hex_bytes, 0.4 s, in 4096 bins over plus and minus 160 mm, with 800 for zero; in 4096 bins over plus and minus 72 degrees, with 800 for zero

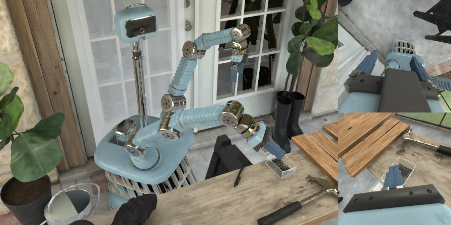R 361 813 905, 75 58 -32, -39 -1 -92, 1. L 311 830 1524, 0 100 0, -44 0 -90, 94. Camera 1766, -2 57 82, 100 4 0

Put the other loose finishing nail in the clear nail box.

7718088C88067CF808E7A800800800800800800000
